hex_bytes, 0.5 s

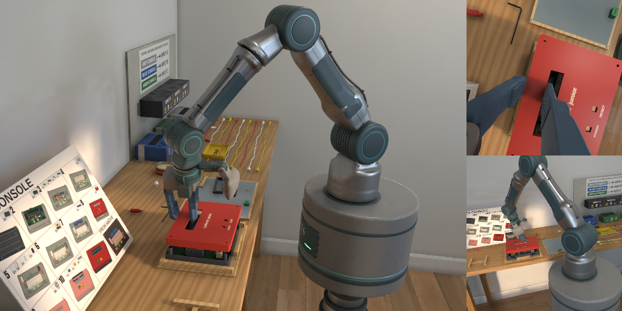R -92 592 1115, 5 97 26, 99 -1 -15, 33. Base. Camera 660, 1 35 94, 100 -4 0

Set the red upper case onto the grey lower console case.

7B47F68E1800800800BA4800800800
